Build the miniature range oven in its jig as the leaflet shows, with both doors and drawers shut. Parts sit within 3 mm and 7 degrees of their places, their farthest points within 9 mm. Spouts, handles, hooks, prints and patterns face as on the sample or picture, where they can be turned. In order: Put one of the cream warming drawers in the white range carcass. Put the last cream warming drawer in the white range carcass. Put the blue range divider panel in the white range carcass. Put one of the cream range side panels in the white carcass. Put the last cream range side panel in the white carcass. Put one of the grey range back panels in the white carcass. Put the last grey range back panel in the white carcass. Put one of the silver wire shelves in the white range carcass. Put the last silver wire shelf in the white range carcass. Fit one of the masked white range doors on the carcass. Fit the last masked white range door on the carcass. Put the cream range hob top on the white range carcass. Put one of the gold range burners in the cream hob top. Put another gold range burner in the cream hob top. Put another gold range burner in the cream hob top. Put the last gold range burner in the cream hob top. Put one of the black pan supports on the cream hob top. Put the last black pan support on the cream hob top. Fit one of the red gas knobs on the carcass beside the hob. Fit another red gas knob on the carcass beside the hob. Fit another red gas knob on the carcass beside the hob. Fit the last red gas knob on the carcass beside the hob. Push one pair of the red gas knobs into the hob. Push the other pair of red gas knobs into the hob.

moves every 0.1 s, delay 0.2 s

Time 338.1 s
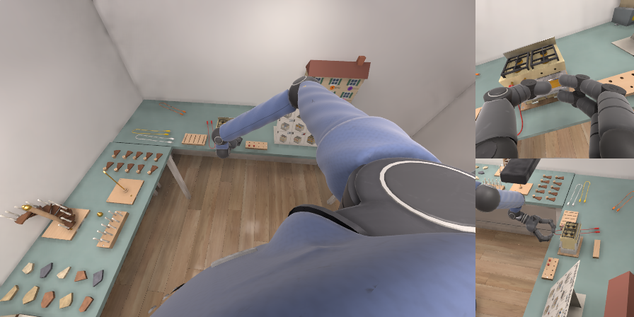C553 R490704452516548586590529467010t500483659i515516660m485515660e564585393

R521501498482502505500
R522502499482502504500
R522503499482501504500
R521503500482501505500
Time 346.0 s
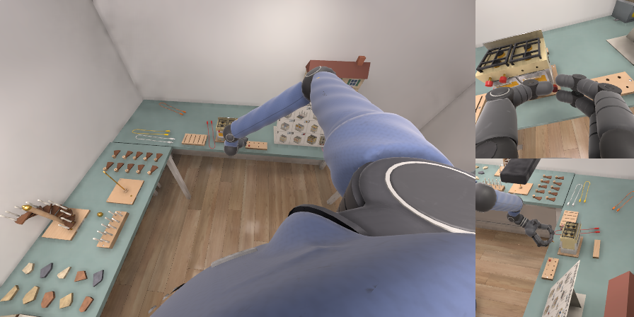C553 R495706451514546588594521474003t500486659i515510659m485513661e568584392

R482495502518497495500
R484495503517497495500
R485495504515497495500
R488496504512497496500
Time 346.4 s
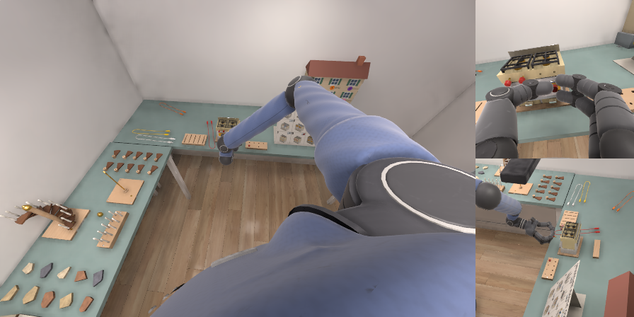C553 R488704453513524596597519482003t500486659i515510659m485513661e557590392

R491497505510498497500
R494497505508499498500
R496497505506499499500
R497498503503499499500
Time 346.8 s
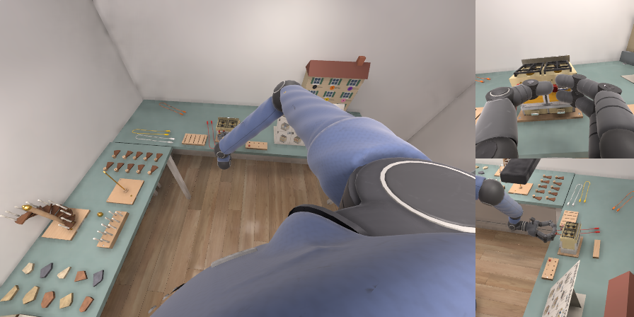C553 R484703456510506599598516489003t500486659i515510659m485513661e545593392

R498498502502500499500
hold
R499499500
hold
